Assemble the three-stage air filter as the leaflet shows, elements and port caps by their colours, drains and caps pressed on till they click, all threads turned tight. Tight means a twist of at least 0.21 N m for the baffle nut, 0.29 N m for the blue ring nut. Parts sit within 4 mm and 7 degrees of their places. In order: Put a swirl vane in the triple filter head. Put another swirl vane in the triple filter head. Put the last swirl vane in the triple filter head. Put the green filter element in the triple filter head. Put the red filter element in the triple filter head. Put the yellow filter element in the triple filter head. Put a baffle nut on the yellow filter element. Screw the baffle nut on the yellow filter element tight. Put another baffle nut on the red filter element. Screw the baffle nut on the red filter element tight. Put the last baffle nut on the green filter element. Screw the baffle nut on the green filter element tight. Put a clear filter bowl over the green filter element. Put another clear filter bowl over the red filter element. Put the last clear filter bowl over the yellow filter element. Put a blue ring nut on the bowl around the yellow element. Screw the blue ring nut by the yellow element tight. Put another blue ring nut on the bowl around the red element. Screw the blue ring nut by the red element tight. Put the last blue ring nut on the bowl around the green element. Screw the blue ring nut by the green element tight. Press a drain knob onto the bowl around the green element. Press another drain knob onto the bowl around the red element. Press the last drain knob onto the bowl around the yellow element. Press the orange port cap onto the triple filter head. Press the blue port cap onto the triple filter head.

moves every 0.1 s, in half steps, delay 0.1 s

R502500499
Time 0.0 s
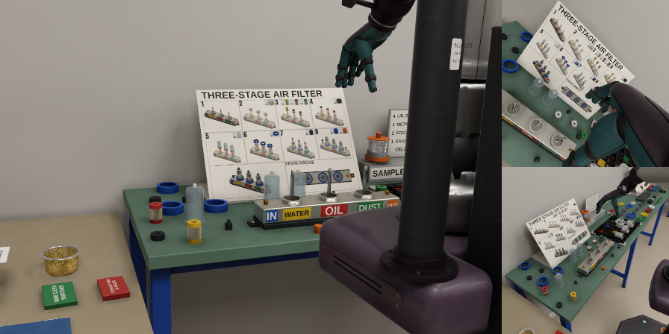C513 R559528552500600500459500591096t515488623i521606624m504606625r487607622l472604602e576455442

hold
Ri501500500r500489501l500498501
Ri502500500m501500500r500458494l502476507
Rm502500500r502436467l506446496
Rm502500500r503447447l507438468
Ri501500500r502475452l504460454
hold
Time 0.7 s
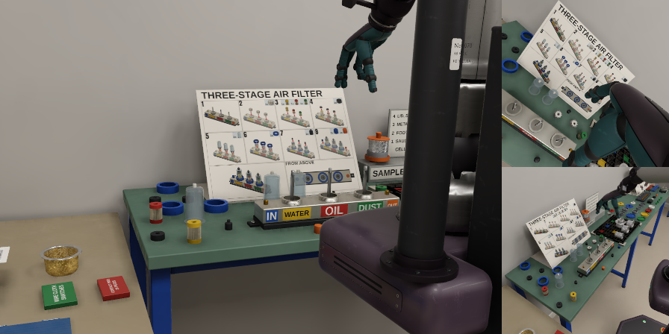C513 R559528552500600500459500591096t515488623i523606624m506606625r490540582l478542588e576455442

Rl501500485
Rr500500498l501500497
Rl501500498 B502496500
B506486500
Rl500500498 B512473500
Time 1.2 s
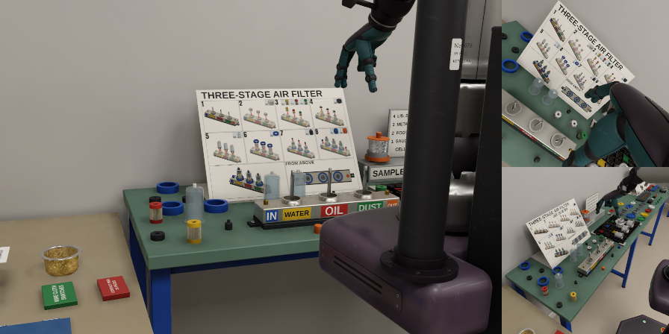C513 R559528552500600500459500591096t515488623i524605624m506606625r490540567l479539562e577455444

Rl500500498 B518461500
B522452500
B524447501
B525446501
B524448500
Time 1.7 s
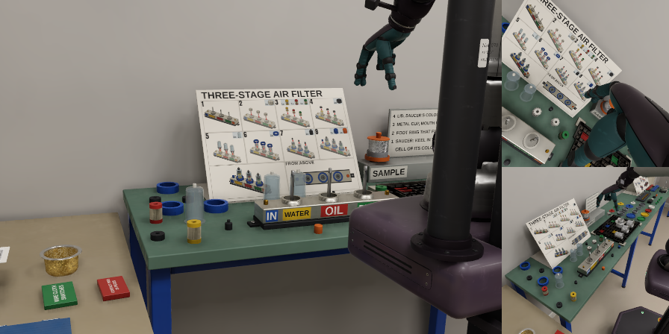C513 R577528572500600500459500591096t515488623i524605624m506606625r490540567l478539560e596455465

B521454500
B517463500
B512474500
B506488500
hold
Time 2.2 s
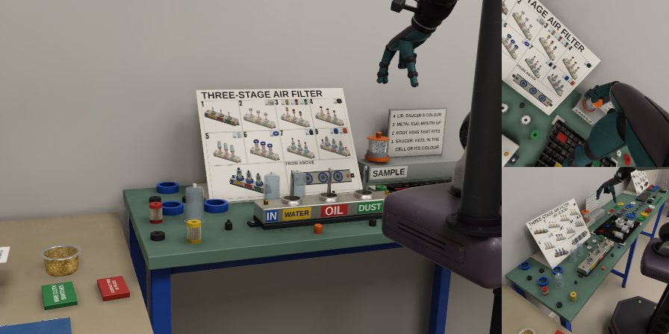C513 R592529590500600500459500591096t515488623i524605624m506606625r490540567l478539560e609455480

hold
hold
hold
hold
hold
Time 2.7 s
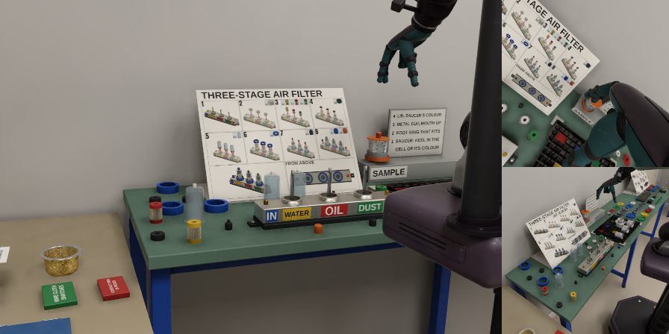C513 R591528589500600500459500591096t515488623i524605624m506606625r490540567l478539560e608455480

hold
R502500499
R502508499e500510500
R502522499e500524500
R502540499e500540500
R502556499e500550503
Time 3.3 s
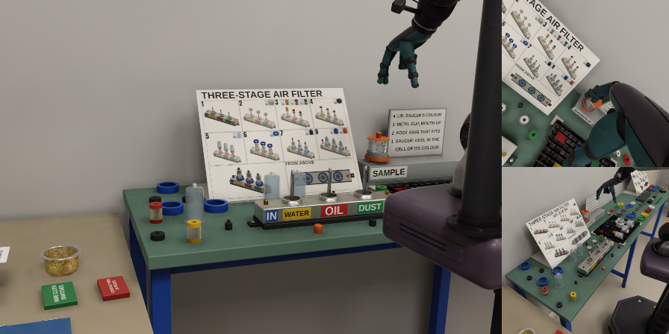C513 R591530589500600500459500591096t515488623i524605624m506606625r490540567l478539560e608458480

R502566499e500554503
R502564499e500556503
R502560499e500556500
R502556499e500556500
R502554499e500556500
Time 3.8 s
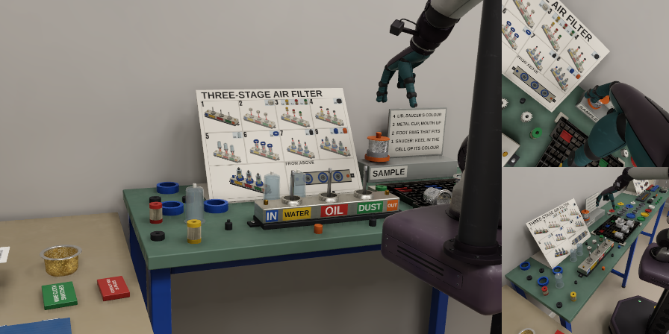C513 R591543589500600500459500591096t515488623i524605624m506606625r490540567l478539560e608469480

R502556499e500556500
R502556499e500556500
R500554500e500556500
R500554500e500556500
R502552499e500556500
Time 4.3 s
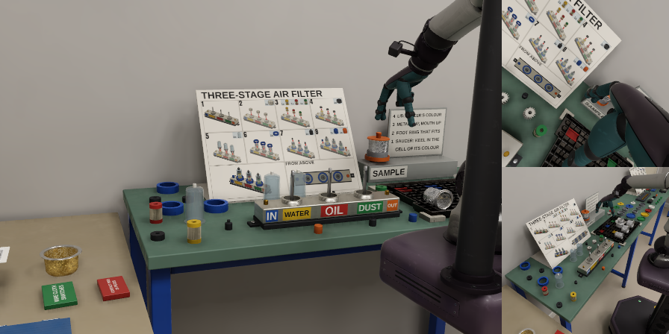C513 R591554589500600500459500591096t515488623i524605624m506606625r490540567l478539560e608480480

R502544499e500556497
R502528499e500542497
hold
hold
hold
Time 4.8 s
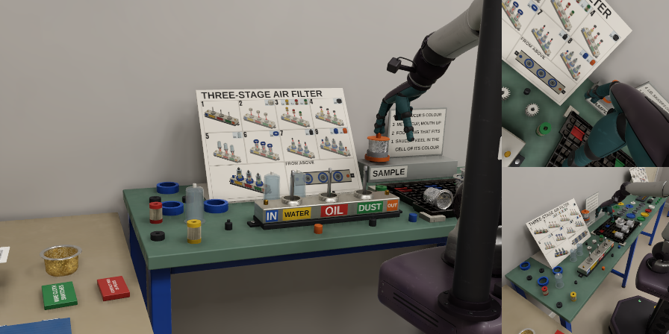C513 R591561589500600500459500591096t515488623i524605624m506606625r490540567l478539560e608488480

hold
R516506511500504500500t500501500i500499500m500499500
R532510526500510497500t500505501i500496501m500495500
R562518551499522496500t500509502i500493502r500501499l501500499
R585524574499530493500t500507501i500493501
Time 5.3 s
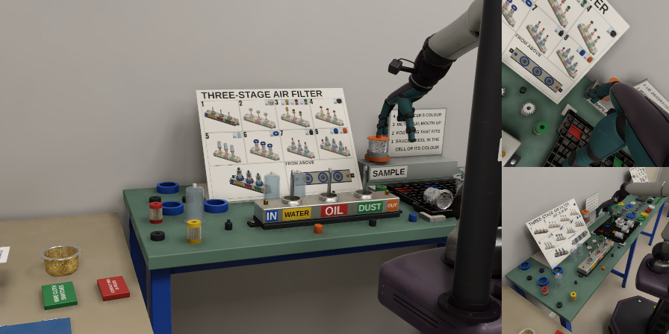C513 R595562592501600500463501593095t515492624i524602625m506602625r490540566l478539560e608488483

R609530592501538492500m500495500
R621534604500542490500t500504501i500499500m500497500
R630538609501544489500t500518501i500493501m500490500r500500498l500500498
R631538611501546489500t500504500i500491500m500491500r500500501l500500501
R634538611501546489500t500502500i500498500m500498500r500500501l500500501
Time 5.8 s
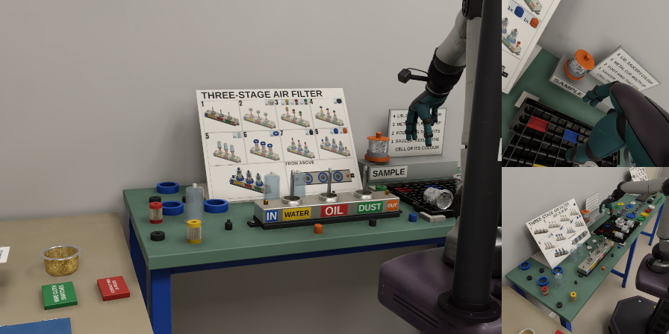C513 R619569612507600498491503600070t515507626i524591627m506593625r490540565l479539558e605490504

R634538611501546489500t500506500i500497500m500495500r500500499l500500499
R632538612500546487500t500500499i500499499m500495500r500500501l501500500
R632538612500546487500t500506499i500492499m500489500r500500501l501500500
R632540612501544489500t500504499i500492499m500495500r500500501l500500501
R630546609501542489500t500509500i500489500m500491500
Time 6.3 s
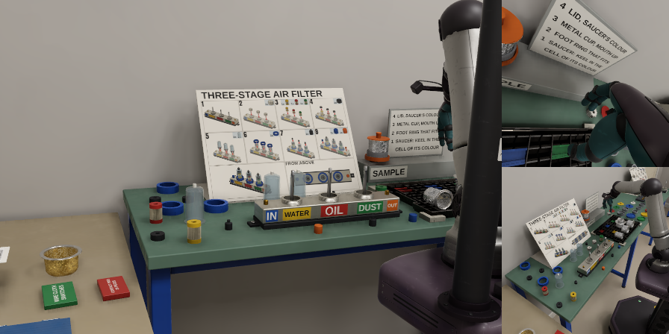C513 R645576635513599494522503597060t515509625i524585625m506584625r490540566l479539560e605501531

R621556601501542489500t500503500i500495500m500495500
R604564589501540489500t500503500i500495500m500495500
R575564564503530490500t500503500m500497500
R545558539
R521538517t500507499i500496500m500495499r500500499l500500499
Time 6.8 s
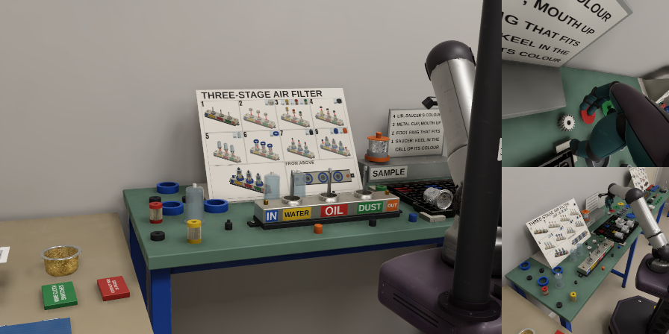C513 R665588651517598490545501589046t515516625i523577625m506577625r490540566l478539560e608519552

Rt501516497i499491499m500491498r500500497l501500497
R501506502t500500499i501500500m501500500r500500501l501500500
Rt500496501i500503500r500500501
Rm500505501
Rt500496501i500502500l500500501
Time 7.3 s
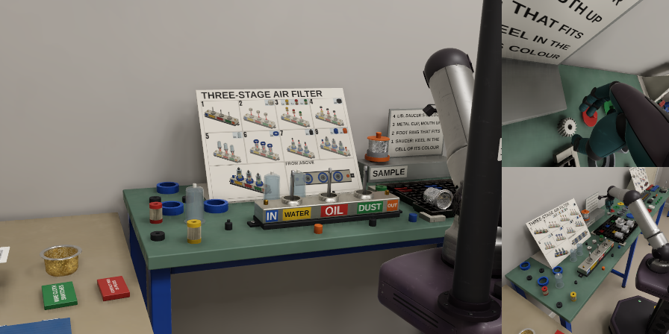C513 R666591652518598491546500589043t515518625i523576625m506576625r490540566l479539559e608521553

hold
hold
R499498496
hold
R499496496
R499496496
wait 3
R500502497t500501500i500499500m500499500
R500506497
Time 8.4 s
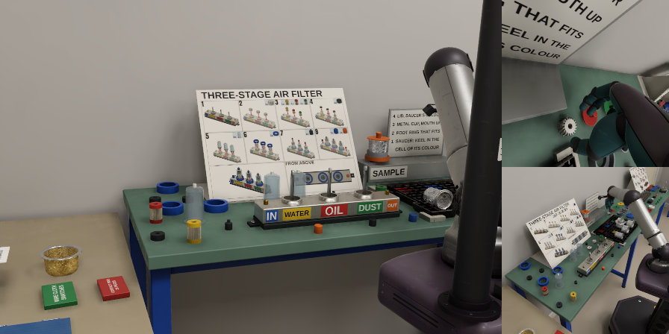C513 R666591652518598491546500589044t515517625i524576625m506576625r490540566l479539560e608520553

R500510497
R500512497
R500514497t500503500i500499500m500499500
R500514497t500509499i500496500m500496500r500500499l500500499
R500514497t500503500i500499500m500499500r500499500l500500499
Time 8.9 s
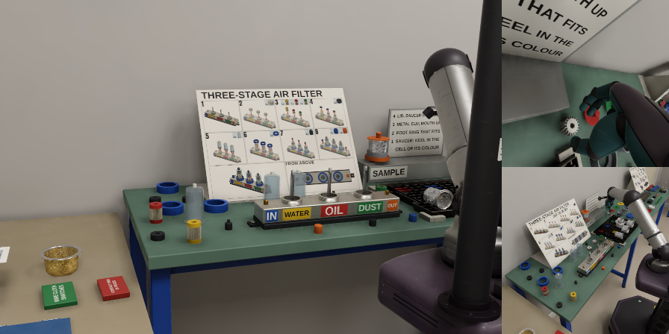C513 R666593652518598491546500589040t515519625i524575625m506575625r490540566l479539560e608521554

R500514497t500499500i500499500r500500501l500501500
R500514497m500501500r500500501l500500501
R500514497
R499514498m500499500
R499512498
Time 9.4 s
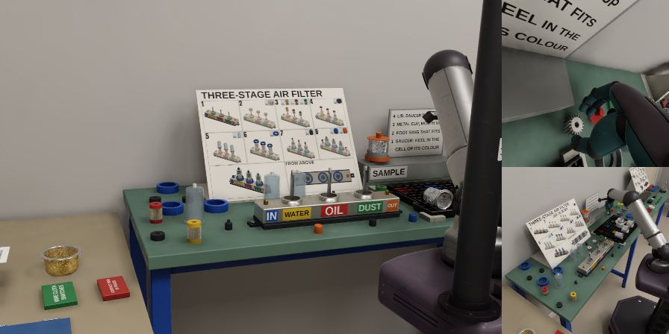C513 R666596652518598491546500589038t515520624i524574625m506574625r490540567l478539560e608522554

R499514498
R500512497
R500510497
hold
hold
